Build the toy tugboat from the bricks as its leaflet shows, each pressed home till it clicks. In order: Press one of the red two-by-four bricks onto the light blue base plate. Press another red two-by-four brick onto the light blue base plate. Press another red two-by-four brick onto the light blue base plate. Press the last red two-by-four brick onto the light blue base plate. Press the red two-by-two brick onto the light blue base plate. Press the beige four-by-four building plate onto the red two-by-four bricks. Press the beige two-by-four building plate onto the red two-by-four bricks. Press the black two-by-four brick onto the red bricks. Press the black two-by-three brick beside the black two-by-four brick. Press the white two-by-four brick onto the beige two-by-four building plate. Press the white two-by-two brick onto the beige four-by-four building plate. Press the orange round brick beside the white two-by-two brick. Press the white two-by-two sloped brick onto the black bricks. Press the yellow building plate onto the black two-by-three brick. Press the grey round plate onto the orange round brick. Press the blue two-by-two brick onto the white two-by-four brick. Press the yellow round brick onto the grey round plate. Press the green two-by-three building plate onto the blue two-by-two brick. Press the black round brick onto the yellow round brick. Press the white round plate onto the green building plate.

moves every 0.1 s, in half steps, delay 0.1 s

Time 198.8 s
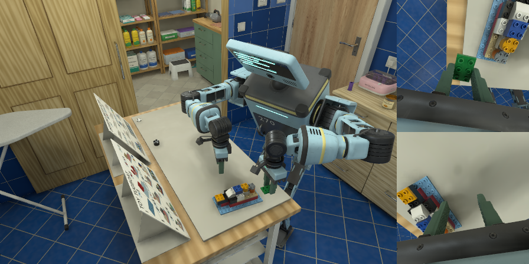C536 R510706472500600500496500600051e478661546 L552699431500600500468500595031e626642422

R411508585500526500500 L406522547e404504526
R411508585502526499500e463502597 L423526540
R411506585502526499500 L445524526
R411506585501526502500 L470522513500498500500
R413508585501526502500 L489516505
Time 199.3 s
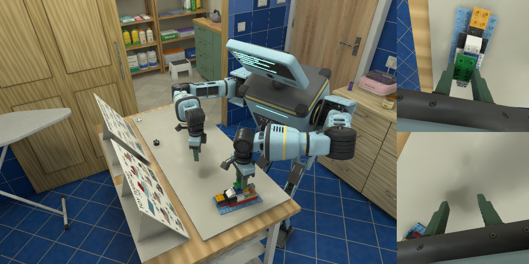C536 R485708495501600500521500598051e468663573 L531706442500600500467500594031e607644427

R412508584500526500500
R411510585500526500500
R411510585500526500500e502502587
R411512585500526500500
R412512584501526502500 L500500500
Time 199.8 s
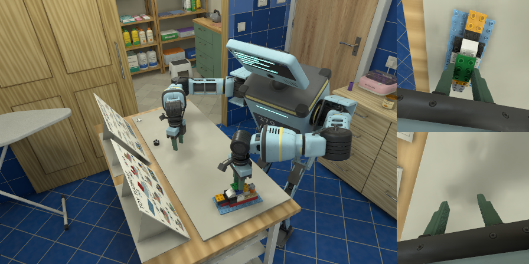C536 R460710518500600499544500590051e468665597 L530707442500600500466500594031e606645427

R412514584503526500500
R412516584502526499500
R419516576500524500500
R431516566500520503500
R450516547501514502500e507500520
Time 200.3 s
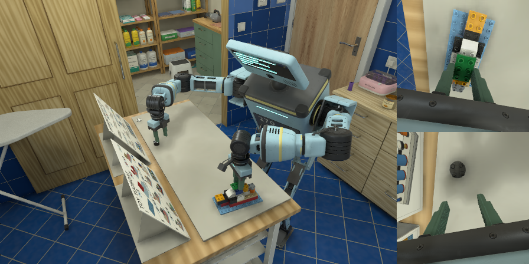C536 R437714540500600500564500577051e471668611 L530707442500600500467500594031e606645427

R470514526500508500500e504494512
R485512513500504500500e503496508
R495506506e500506500
hold
hold
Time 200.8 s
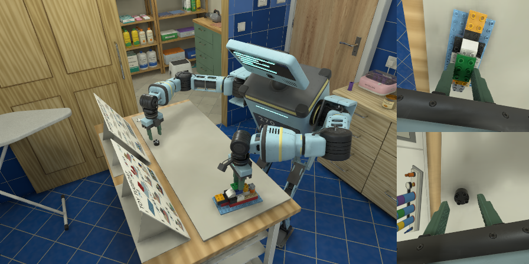C536 R431717545500600500568500573051e471667612 L530707442499600500466500594031e606644427

hold
hold
hold
R502500499 L502498499
hold
hold
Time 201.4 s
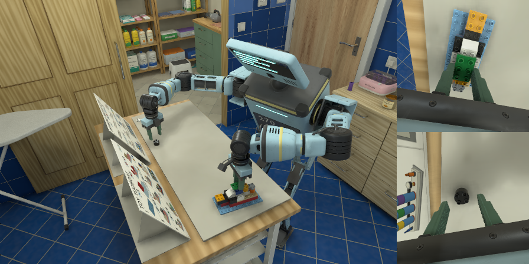C536 R431717545500600500568500573051e471667612 L531707442500600500467500594031e607644427

hold
R500510497 L495510503
R501522494 L490520507500502500500
R501532494500498500500 L493520505
R499536496 L497512502
R500534497 L497508500
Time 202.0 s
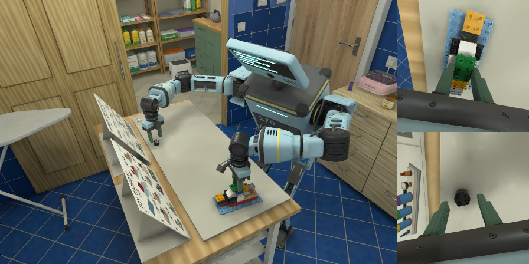C536 R431722544500600500568500574051e471669611 L529710443500600500467500595031e605646427

R500526500500500500460 L497508500
R500514500500500500460 L502506499
R500504500500500500460 L504504499
R500500500500500500467 L502504503
L499504506
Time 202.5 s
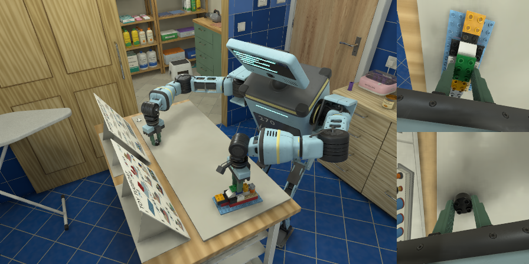C536 R431727544500600500567500574030e471670611 L529711443499600500467500594031e605646427

L500504503500500500500
L500506497
L500516497
L499526498
R499500498 L500530500
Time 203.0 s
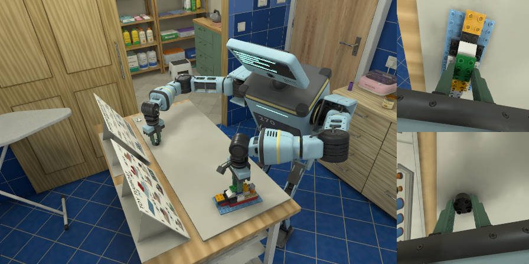C536 R431727544500600500567500574030e471670611 L529712443499600500467500594031e605647427

L499532498
R498502497 L499534498
L499532498
L500518500
L500506500
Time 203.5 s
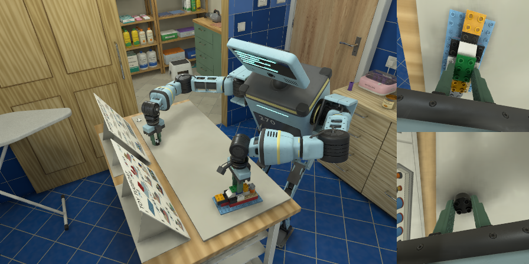C536 R432727544500600500567500574030e471671611 L529712443499600499467500594031e605647427

L500504500
hold
hold
L500500500
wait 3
L500500500500500500513
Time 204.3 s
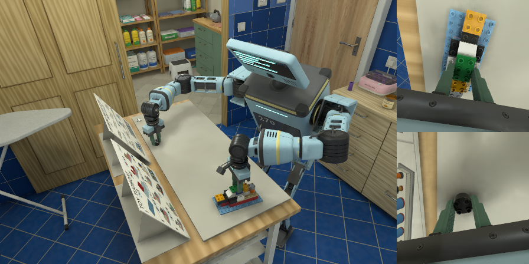C536 R431727544500600500567500574030e471670611 L529712443499600500467500594031e605647427

hold
hold
hold
R502496499 L500496500
R503486498500498500500 L502488499
R510474490500496500500 L509474491
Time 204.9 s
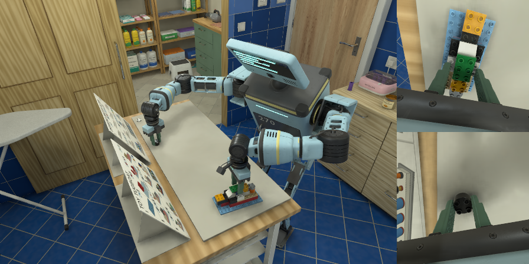C536 R431727544500600500567500574030e471670611 L529712443499600500467500594044e605647427

R526460477500492500500 L526460477
R544452459500488500500 L546454458
R563450441500482500500 L568464437
R577456429500478500500 L582480423502500499500
R582462423500476500500 L589496418
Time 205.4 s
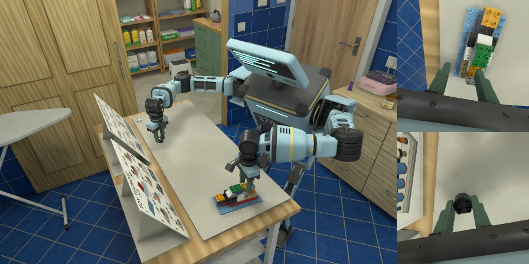C536 R443715533500600500558500581030e469667605 L541702432499600500467500594044e621644422

R586468420500476500500e490484441 L591506417500500500536e591510480
R586472420500476500500e490482434 L589516418e587512485
R586474420500476500500 L581522424e576518490
R587478419502474499500 L569526434
R587480419500474497500 L555526449
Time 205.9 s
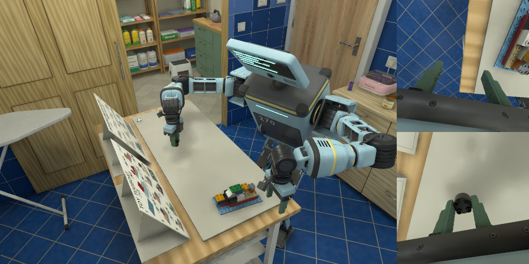C536 R464707514499600500541500591030e467664591 L562704412499600500467500594078e640647418

R587484419499474498500 L534522469
R586484420500474500500 L516516484
R587486419500474500500e519484406 L505508494
R588488416499476498500e527484403
R586490417499476498500e532490407
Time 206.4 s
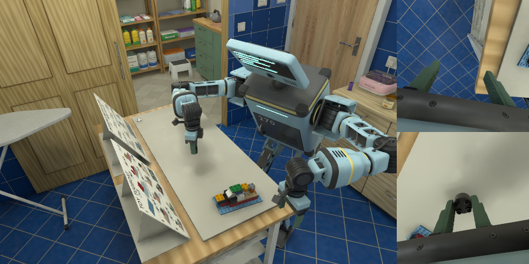C536 R491702490500600501515499599030e472661561 L571709404499600500467500594080e648651418

R587490419497474500500e539492406
R587494419498474501500e548492405
R588494416500474500500e556488409
R589498418500476500500
R588500416497476500500
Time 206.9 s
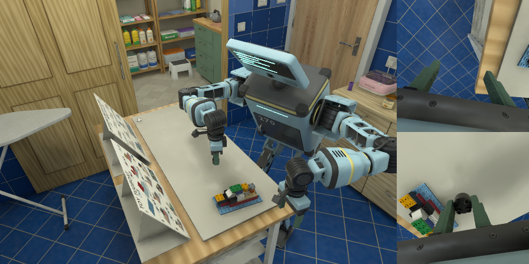C536 R513700470500600501493499600030e482658540 L571709404499600500467500594080e648651418

R587506419499474498500
R582508423500476500500
R569514434498480501500
R552518452497486500500
R529520472499492498500
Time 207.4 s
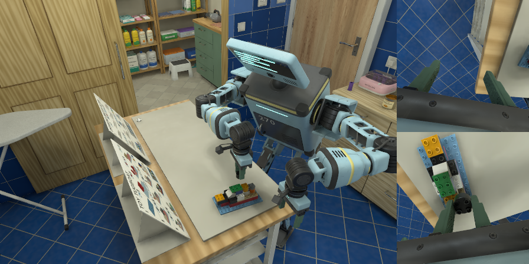C536 R535702449500600501471499596030e503658519 L571709404499600500467500594080e647650418

R512516486500496500500
R504508495
hold
hold
hold
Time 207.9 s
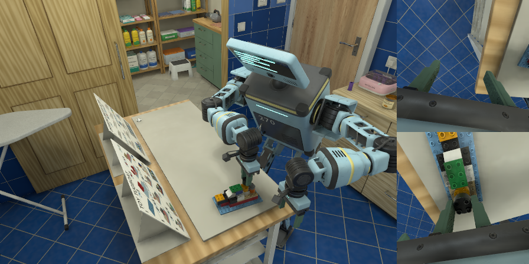C536 R540705445500600501467499595030e508659516 L571709404499600500467500594080e647650418

hold
R498500501
L498502501
R498500501
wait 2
R500506497500498500500
R499512496
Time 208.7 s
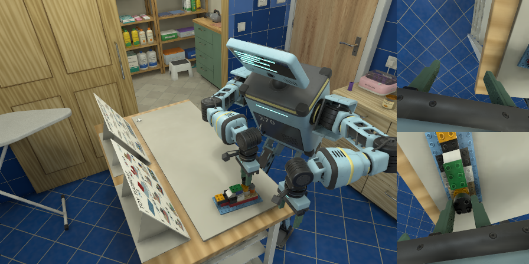C536 R539706445500600501467500594030e508660516 L571710404499600500467500594080e647651418

R500512497
R499510498
R496512501
R492512503
R494508499
